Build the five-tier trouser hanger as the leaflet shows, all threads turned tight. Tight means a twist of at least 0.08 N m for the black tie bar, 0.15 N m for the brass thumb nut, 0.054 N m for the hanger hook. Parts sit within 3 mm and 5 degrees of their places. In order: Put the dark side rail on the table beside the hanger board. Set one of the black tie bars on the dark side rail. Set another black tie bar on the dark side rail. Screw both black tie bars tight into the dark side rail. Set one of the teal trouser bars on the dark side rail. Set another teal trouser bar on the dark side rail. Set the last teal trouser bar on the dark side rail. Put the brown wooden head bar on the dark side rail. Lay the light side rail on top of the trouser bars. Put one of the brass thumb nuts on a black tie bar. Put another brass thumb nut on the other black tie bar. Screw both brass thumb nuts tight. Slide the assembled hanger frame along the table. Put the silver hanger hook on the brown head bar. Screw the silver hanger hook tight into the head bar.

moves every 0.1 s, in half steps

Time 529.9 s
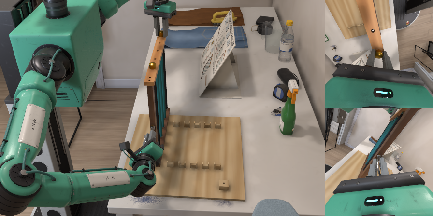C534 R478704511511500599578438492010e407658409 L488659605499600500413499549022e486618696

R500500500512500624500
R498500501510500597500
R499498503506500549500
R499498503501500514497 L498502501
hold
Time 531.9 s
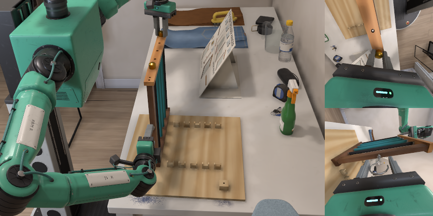C534 R478704511510501599489401503058e406659409 L488659605499600500413500549022e486618696

R499498503488500376500
R499498503488500376500e503504501
R498498501487500378492
R500498500486500377500
R498500501487500385460
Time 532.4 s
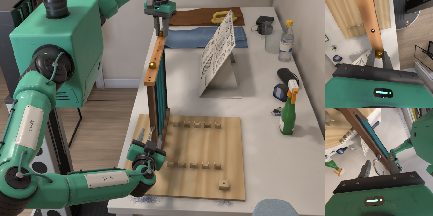C534 R478704510511501599406468510050e405660409 L488659605499600500413499549022e486618696

R499498503493500426500
hold
R499498503
R499500503501500508500
R499500503504500550500 L498502501
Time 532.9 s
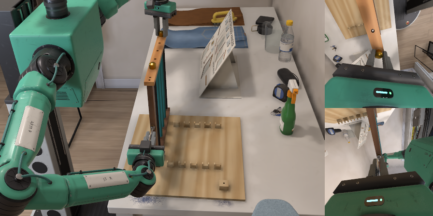C534 R478704511511500599401498511009e405660409 L488659605499600500413499549022e486618696

R498498501509500595500
R498498501511500618500
R496498501513500622500e511492500 L500504500
R499498503514500623500
R499498503513500622500
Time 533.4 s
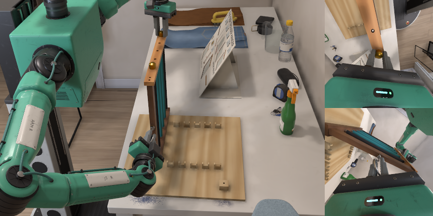C534 R478704511510501599447415506009e406659409 L488659605499600500413499549022e486618696

R498500501512500624500
R498498501511500622500 L498502501
R499498503512500624500
R499498503514500623500
R498498501513500622500
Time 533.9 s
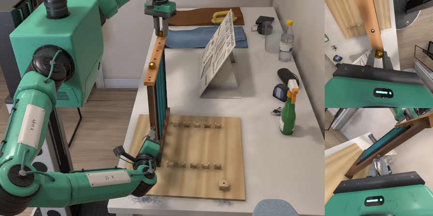C534 R478704511510501600554416495009e407658409 L488659605499600500413499549022e486618696

R498498501511500622500e513492501
R498498501512500624500
R499498503512500613521 L501504502
R496500501507500574500
hold
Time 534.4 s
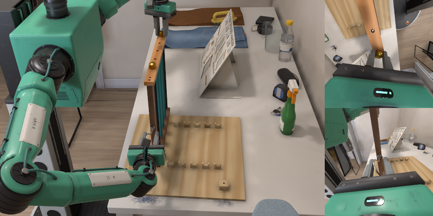C534 R478704511509500600600498491030e408657408 L488659605499600500413499549022e486618696

R499498503500500504500
R499498503499500492528
R499498503496500450500
R498500501491500405500
R498498501488500380500 L498502501
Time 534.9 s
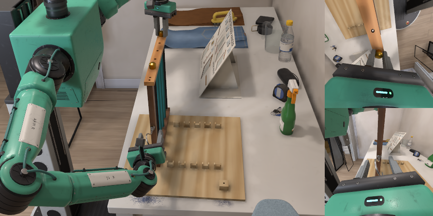C534 R478704511509500600594466491058e408657408 L488659605499600500413499549022e486618696

R499498503486500377500
R499498503486500377500
R499498503486500377500
R498498501487500378500e500500500 L500504500
R498500501487500378500
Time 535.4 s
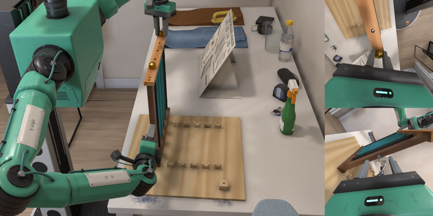C534 R478704511510501600510401500058e406658409 L488659605499600500413499549022e486618696

R500498500488500376500
R499500503489500378500
R499498503487500378500
R498498501486500377492 L499502503
R498498501488500376500
